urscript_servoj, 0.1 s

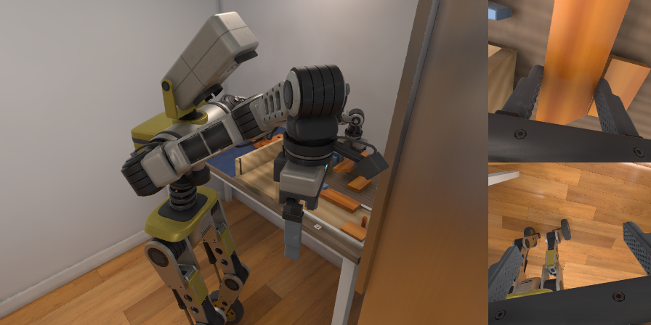R joints 118 -23 82 73 69 115 123, 453 -327 427, 0 0 -100, 0 -100 0, 110. L joints 52 61 -45 63 -110 91 62, 463 526 73, -1 1 -100, 92 -38 -1, 55. Torso joints 457. Base. Camera 523 -689 748, -36 79 -50, 92 40 -4
servoj([2.0641, -0.4078, 1.4250, 1.2791, 1.2018, 2.0103, 2.1530]) # right
rq_move(0) # right
servoj([0.9017, 1.0714, -0.7897, 1.0925, -1.9258, 1.5881, 1.0763]) # left
rq_move(127) # left
set_torso([0.457])
set_base([0.000, 0.000, 0.0000])

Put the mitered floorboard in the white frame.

servoj([2.0643, -0.4077, 1.4249, 1.2808, 1.2016, 2.0100, 2.1513]) # right
servoj([0.8725, 1.0910, -0.8034, 1.2768, -1.9044, 1.6056, 1.0147]) # left
rq_move(150) # left
